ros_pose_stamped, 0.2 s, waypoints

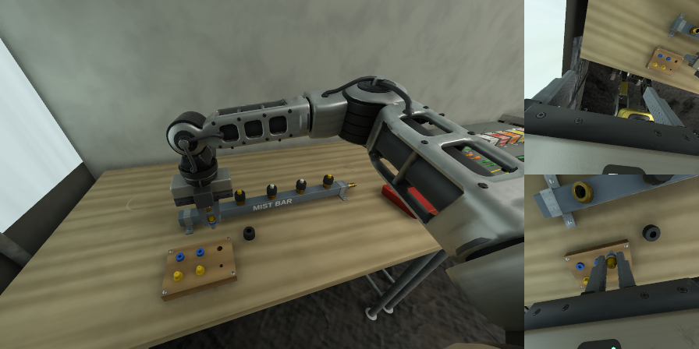R 427 -16 98, 0 0 -100, -9 -100 0, 17. L 379 299 374, 0 0 -100, 0 -100 0, 110. Base. Head -20 34. Camera 123 -31 416, 77 -28 -57, -34 -94 0
right_pose: {position: {x: 0.4270, y: -0.0155, z: 0.0985}, orientation: {x: 0.999, y: -0.043, z: -0.001, w: 0.001}}
right_gripper: {position: 0.0173}
left_pose: {position: {x: 0.3795, y: 0.2993, z: 0.3736}, orientation: {x: -1.000, y: -0.001, z: -0.001, w: 0.000}}
left_gripper: {position: 0.1100}
base: {forward: 0.0000, left: 0.0000, turn_left: 0.000}
head: {pan: -0.352, tilt: 0.602}

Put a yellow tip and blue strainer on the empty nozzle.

right_pose: {position: {x: 0.5053, y: -0.0064, z: 0.1150}, orientation: {x: 0.999, y: -0.043, z: 0.000, w: 0.001}}
right_gripper: {position: 0.0107}
left_pose: {position: {x: 0.3798, y: 0.2995, z: 0.3734}, orientation: {x: -1.000, y: -0.001, z: -0.001, w: 0.000}}
head: {pan: -0.340, tilt: 0.601}
